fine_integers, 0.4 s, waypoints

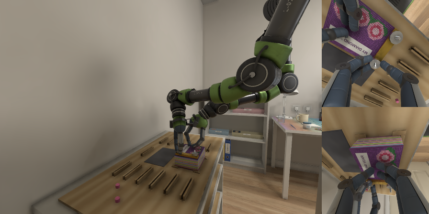R 450 44 88, 18 39 -90, -98 4 -18, 4, tips 0 -11 145, 12 10 147, -12 10 146. L 481 132 89, 1 0 -100, -50 87 0, 17, tips 0 19 145, 12 -15 145, -12 -16 146. Base. Camera 242 731 357, 48 -87 -11, -88 -48 -3
44990,4448,8768,-19190,19188,2085,361,0,-1081,14538,1151,1001,14673,-1151,979,14643,48124,13233,8906,-8034,30319,-60,1710,0,1878,14451,1152,-1450,14540,-1152,-1634,14628,0,0,0

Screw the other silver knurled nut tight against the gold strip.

44834,4275,7915,-19223,19246,2098,1240,0,-1146,14587,1151,2690,15160,-1152,1015,14657,48169,13326,8913,-3685,31189,-96,0,0,1146,14202,1151,-945,14409,-1152,-832,14363,2,-10,-2
